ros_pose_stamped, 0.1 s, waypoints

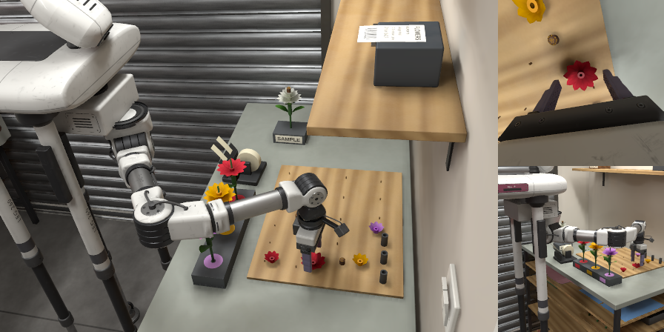R 763 -126 49, 0 0 -100, -14 -99 0, 79. Base. Camera 910 -976 997, -26 76 -60, 96 25 -10
pose: {position: {x: 0.7634, y: -0.1261, z: 0.0493}, orientation: {x: -0.998, y: 0.069, z: -0.002, w: 0.002}}
gripper: {position: 0.0791}
base: {forward: 0.0000, left: 0.0000, turn_left: 0.000}

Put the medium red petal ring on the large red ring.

pose: {position: {x: 0.7638, y: -0.1253, z: 0.0396}, orientation: {x: -0.997, y: 0.074, z: 0.000, w: -0.001}}
base: {forward: 0.0008, left: -0.0002, turn_left: 0.000}
